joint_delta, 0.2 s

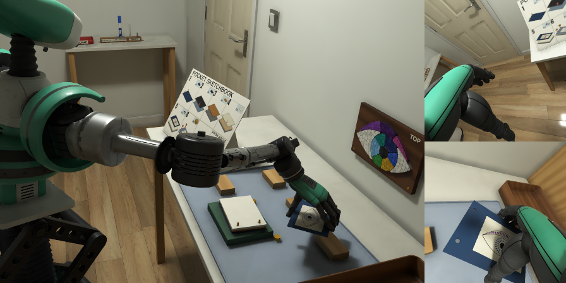R joints 106 74 -115 84 -128 69 -84, 527 -573 94, 5 -2 -100, 31 -95 3, 96, tips 0 -11 121, 22 107 121, 3 106 122, -15 108 118, -29 105 102. L joints 7 75 50 113 83 -104 12, 383 457 387, 0 0 -100, -100 0 0, 96, tips 15 12 123, 21 -106 124, 4 -106 125, -13 -107 122, -28 -104 102. Torso joints 226. Base. Camera -329 -978 771, 66 60 -45, 69 -72 3

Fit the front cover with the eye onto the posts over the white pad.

R472411527465566687728491t500513503i500495502m500496500r500496501l499503498 B500500500
